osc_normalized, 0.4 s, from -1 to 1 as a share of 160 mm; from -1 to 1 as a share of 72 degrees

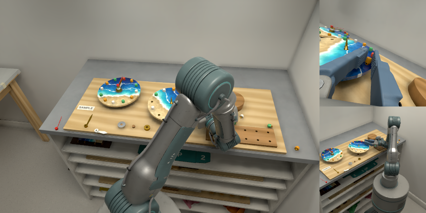R 540 -129 92, 81 58 -4, 58 -81 0, 14. Base. Camera -201 -171 789, 68 19 -71, 21 -98 -5

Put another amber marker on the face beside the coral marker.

[-0.017, 0.011, -0.004, 0.000, 0.000, 0.000, 0.76, 0.000, 0.000, 0.000]
